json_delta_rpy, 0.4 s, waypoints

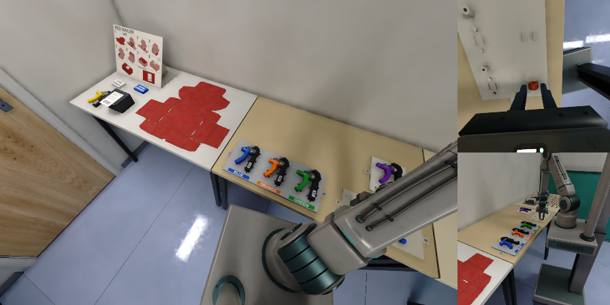R 290 -251 850, 0 -1 -100, -98 18 0, 29. Base. Camera -9 170 1563, 53 16 -84, 29 -96 0

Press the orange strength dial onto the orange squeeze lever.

{"arm": {"position": {"x": 0.0, "y": -0.1, "z": -6.1}, "rotation": {"roll": -0.3, "pitch": 0.1, "yaw": -0.1}}}
